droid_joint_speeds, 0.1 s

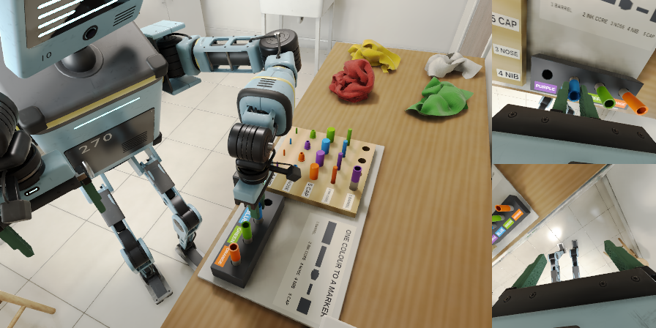R joints 150 42 -89 104 -65 103 -115, 460 -196 290, 0 0 -100, 0 -100 0, 110. L joints 131 31 -100 94 97 -84 86, 543 144 95, 0 0 -100, 41 -91 0, 20. Torso joints 337. Base. Camera 910 -143 702, -58 42 -70, 66 75 -9

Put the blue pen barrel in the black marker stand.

[0.00, 0.00, 0.00, 0.00, 0.00, 0.00, 0.00, 0.00, 0.00, 0.00, 0.00, 0.00, 0.00, 0.00, 0.00, 0.68, 0.000, 0.000, 0.000, 0.00]
